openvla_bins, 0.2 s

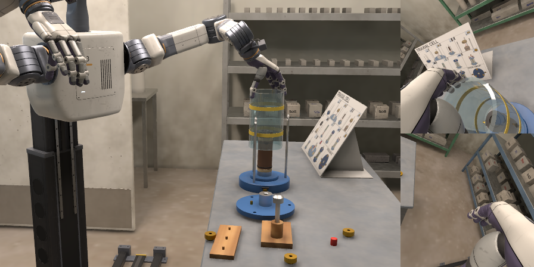R -284 -119 1061, 0 97 23, 78 15 -61, 96, tips 15 -12 123, 21 106 124, 4 106 125, -13 107 122, -28 104 102. L 226 -132 1680, 1 97 23, -88 12 -46, 96, tips 14 15 121, 21 -111 122, 4 -109 124, -12 -106 122, -28 -101 104. Base. Camera 577, 0 -97 -23

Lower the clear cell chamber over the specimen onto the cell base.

128 128 128 128 128 128 255 128 128 128 128 128 128 128 128 128 128 128 128 128 128 128 128 158 135 128 128 128 252 128 128 128 128 128 128 128 128 128 128 128 128 128 128 128 128 128 128
